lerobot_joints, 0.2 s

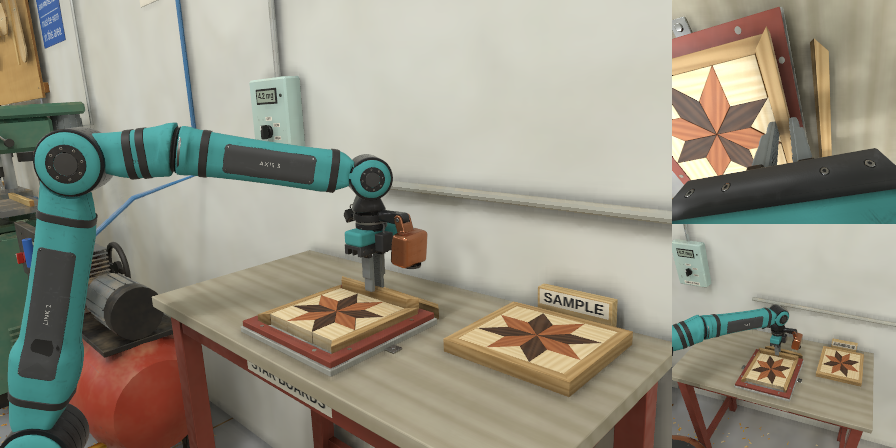R joints 10 11 92 0 77 55, 755 -122 912, 0 0 -100, 91 42 0, 16. Camera 397 -1138 1291, 26 94 -22, 96 -28 -7
{"j1.pos": 9.9, "j2.pos": 10.9, "j3.pos": 91.7, "j4.pos": -0.1, "j5.pos": 77.3, "j6.pos": 55.3, "grip.pos": 15}

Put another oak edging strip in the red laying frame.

{"j1.pos": 10.1, "j2.pos": 10.7, "j3.pos": 92.3, "j4.pos": -0.1, "j5.pos": 76.9, "j6.pos": 55.1, "grip.pos": 0}
